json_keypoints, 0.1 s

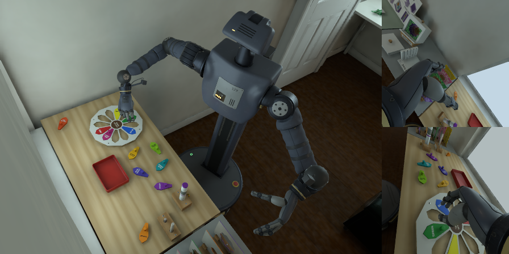R 272 -433 83, -3 16 -99, 79 60 8, 23, tips 15 28 125, 24 65 126, 6 66 126, -10 40 66, -22 39 59. L 520 348 447, 42 -79 -45, -73 -59 35, 96, tips 15 12 123, 21 -106 124, 4 -106 125, -13 -107 122, -28 -104 102. Base. Camera 992 291 1317, -56 -28 -78, -57 81 12
{"right": {"points": [275.6, -452.4, 201.1, 254.7, -445.6, 81.2, 288.9, -419.7, 84.4], "thumb": [15.1, 27.5, 124.8], "index": [24.1, 65.5, 125.6], "middle": [5.8, 65.7, 125.5], "ring": [-9.5, 40.1, 65.6], "little": [-21.6, 39.4, 59.3]}, "left": {"points": [469.3, 442.6, 501.1, 477.7, 314.0, 467.3, 562.2, 382.4, 426.9], "thumb": [15.0, 12.0, 123.1], "index": [21.1, -105.6, 124.2], "middle": [4.0, -106.2, 125.3], "ring": [-12.6, -106.9, 121.5], "little": [-28.2, -104.4, 102.2]}, "base": [0.0, 0.0, 0.000]}

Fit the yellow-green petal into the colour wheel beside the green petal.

{"right": {"points": [275.3, -393.9, 206.1, 261.6, -397.8, 84.8, 297.2, -369.8, 88.4], "thumb": [15.2, 27.3, 124.8], "index": [24.1, 67.5, 125.6], "middle": [5.8, 67.7, 125.5], "ring": [-9.6, 40.0, 65.6], "little": [-21.4, 39.5, 59.4]}, "left": {"points": [469.3, 443.0, 500.9, 477.7, 314.4, 467.2, 562.2, 382.8, 426.8]}}
